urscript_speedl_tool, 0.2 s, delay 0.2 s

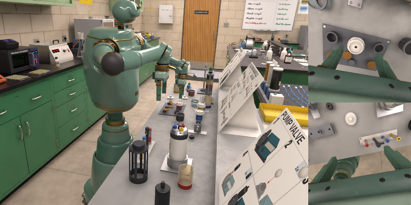R 47 368 1167, 0 100 1, -25 1 -97, 110. L 207 525 1664, 1 100 0, -24 0 -97, 74. Base. Camera 645, 1 33 94, 100 -3 0

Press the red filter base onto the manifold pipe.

speedl(in_tool([0.000, 0.000, 0.000, 0.00, 0.00, 0.00]), a=5) # right
rq_move(0) # right
speedl(in_tool([-0.003, -0.002, 0.007, 0.00, 0.00, 0.00]), a=5) # left
rq_move(85) # left
set_base([0.000, 0.000, 0.00])
